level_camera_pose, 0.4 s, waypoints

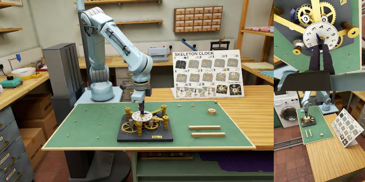R 6 363 702, 0 100 0, -29 0 -96, 7. Base. Camera 482, -2 38 93, 100 5 0
R501591426500600500471500404007 B500500500

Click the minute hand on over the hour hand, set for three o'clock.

R502591425500600500471500404009
